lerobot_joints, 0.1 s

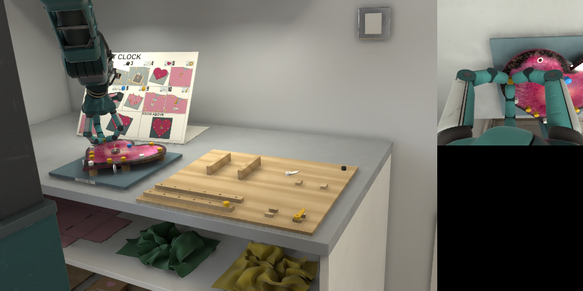R joints -44 40 44 17 -46 153, 476 411 901, 0 0 -100, -45 -89 0, 9, tips 0 -12 136, 11 6 136, -12 7 136. Torso joints 800. Base. Camera -411 -641 1314, 77 55 -32, 56 -82 -7
{"j1.pos": -43.6, "j2.pos": 40.0, "j3.pos": 43.6, "j4.pos": 17.3, "j5.pos": -46.5, "j6.pos": 152.8, "grip.pos": 6, "thumb_x.pos": 0.0, "thumb_y.pos": -12.5, "thumb_z.pos": 136.2, "index_x.pos": 11.2, "index_y.pos": 6.5, "index_z.pos": 135.9, "middle_x.pos": -11.9, "middle_y.pos": 6.9, "middle_z.pos": 135.7, "t1.pos": 800.2, "forward.pos": 0.0, "left.pos": 0.0, "turn_left.pos": 0.0}

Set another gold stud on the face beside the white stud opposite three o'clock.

{"j1.pos": -43.6, "j2.pos": 40.2, "j3.pos": 43.1, "j4.pos": 17.4, "j5.pos": -46.1, "j6.pos": 152.6, "grip.pos": 5, "thumb_x.pos": 0.0, "thumb_y.pos": -12.5, "thumb_z.pos": 136.2, "index_x.pos": 11.2, "index_y.pos": 6.0, "index_z.pos": 135.9, "middle_x.pos": -11.9, "middle_y.pos": 6.4, "middle_z.pos": 135.7, "t1.pos": 800.2, "forward.pos": 0.1, "left.pos": 0.0, "turn_left.pos": 0.0}
